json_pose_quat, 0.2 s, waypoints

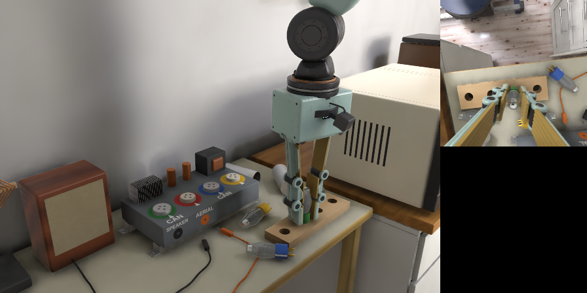R 718 298 46, 0 0 -100, 26 97 0, 26. Base. Camera 319 905 469, 67 -64 -38, -69 -72 -1
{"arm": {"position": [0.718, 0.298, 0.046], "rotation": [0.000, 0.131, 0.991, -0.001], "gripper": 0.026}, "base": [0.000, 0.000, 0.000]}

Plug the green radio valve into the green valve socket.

{"arm": {"position": [0.718, 0.300, 0.058], "rotation": [0.001, 0.131, 0.991, 0.000], "gripper": 0.018}}
